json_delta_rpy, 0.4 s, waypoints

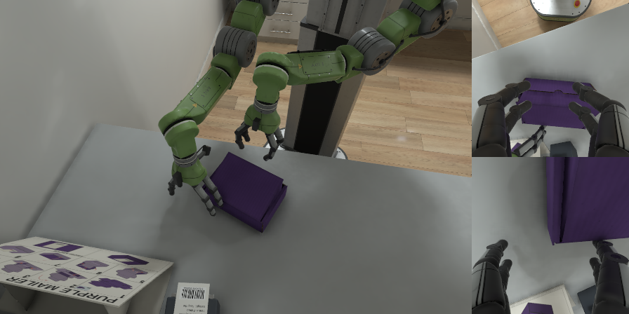R 660 -105 854, 17 14 -98, -2 99 14, 126, tips 19 -75 146, 18 75 146, -18 75 146, -18 -75 146. L 459 -17 926, 17 -4 -99, -4 100 -4, 65, tips 18 42 147, 18 -40 147, -18 -39 147, -18 40 146. Base. Camera 929 237 1643, -47 -33 -82, -53 84 -3

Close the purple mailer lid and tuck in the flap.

{"right": {"position": {"x": -0.4, "y": 0.3, "z": -0.1}, "rotation": {"roll": 0.0, "pitch": 0.8, "yaw": 0.0}, "index": {"index_x": 0.0, "index_y": 0.1, "index_z": -0.5}, "middle": {"middle_x": 0.0, "middle_y": -0.2, "middle_z": 0.1}}, "left": {"position": {"x": 31.6, "y": -1.3, "z": 6.0}, "rotation": {"roll": 2.2, "pitch": -0.3, "yaw": -1.9}, "grip": 0.39, "thumb": {"thumb_x": 0.0, "thumb_y": -6.9, "thumb_z": 0.0}, "index": {"index_x": 0.0, "index_y": 7.5, "index_z": -0.5}, "middle": {"middle_x": 0.0, "middle_y": 8.0, "middle_z": -0.5}, "ring": {"ring_x": 0.0, "ring_y": -7.5, "ring_z": -0.5}}, "base": {"forward": 0.1, "left": 0.0, "turn_left": 0.0}}
